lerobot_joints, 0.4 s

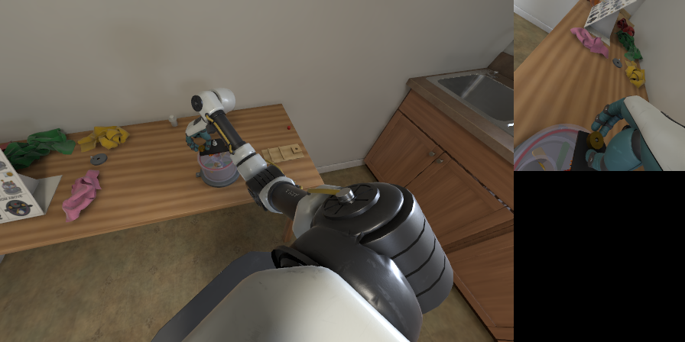R joints 37 14 79 39 -90 -42, 584 -262 141, 0 -1 -100, 71 71 -1, 26, tips 15 26 124, 24 68 125, 6 67 125, -10 40 64, -21 39 58. Torso joints 456. Base. Head -43 53. Camera 46 -56 690, 44 -41 -80, -68 -73 0
{"j1.pos": 37.3, "j2.pos": 14.5, "j3.pos": 79.4, "j4.pos": 38.8, "j5.pos": -90.4, "j6.pos": -41.6, "grip.pos": 27, "thumb_x.pos": 14.9, "thumb_y.pos": 26.2, "thumb_z.pos": 124.4, "index_x.pos": 24.2, "index_y.pos": 68.0, "index_z.pos": 125.5, "middle_x.pos": 6.5, "middle_y.pos": 67.2, "middle_z.pos": 125.4, "ring_x.pos": -9.7, "ring_y.pos": 40.3, "ring_z.pos": 64.0, "little_x.pos": -21.3, "little_y.pos": 39.1, "little_z.pos": 57.8, "t1.pos": 456.0, "forward.pos": 0.0, "left.pos": 0.0, "turn_left.pos": 0.0, "pan.pos": -43.1, "tilt.pos": 52.6}

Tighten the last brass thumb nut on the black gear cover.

{"j1.pos": 53.4, "j2.pos": 14.3, "j3.pos": 52.0, "j4.pos": 46.7, "j5.pos": -103.6, "j6.pos": -81.2, "grip.pos": 28, "thumb_x.pos": 14.4, "thumb_y.pos": 26.7, "thumb_z.pos": 124.3, "index_x.pos": 24.2, "index_y.pos": 68.0, "index_z.pos": 125.5, "middle_x.pos": 6.5, "middle_y.pos": 67.4, "middle_z.pos": 125.5, "ring_x.pos": -9.7, "ring_y.pos": 40.4, "ring_z.pos": 65.4, "little_x.pos": -21.7, "little_y.pos": 39.3, "little_z.pos": 59.1, "t1.pos": 456.0, "forward.pos": 0.1, "left.pos": 0.0, "turn_left.pos": 0.0, "pan.pos": -42.9, "tilt.pos": 52.6}
